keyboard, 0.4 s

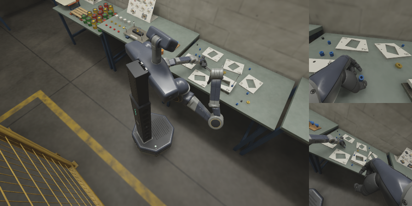R 414 920 781, -13 98 12, 70 0 72, 19, tips 15 23 125, 15 71 125, 7 44 74, -10 40 66, -21 39 60. L 564 1275 1292, 63 73 -28, -40 0 -92, 19, tips 15 -23 125, 15 -71 126, 6 -43 74, -10 -40 66, -21 -39 59. Base. Camera 2105, 0 84 54, 100 0 0

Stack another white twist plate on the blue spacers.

L> r33 s1 x1
